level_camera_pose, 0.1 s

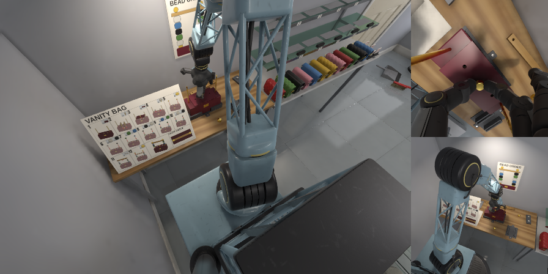R -18 674 678, 0 100 7, 22 -7 97, 11, tips 0 -17 175, 30 98 176, 0 17 178, -30 94 176. Camera 799, 0 86 51, 100 0 0
R495669419500600507522493597011t500500500i500500500m500500500r500500500

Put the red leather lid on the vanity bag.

R495669419500600507522493597000t500520491m500469484
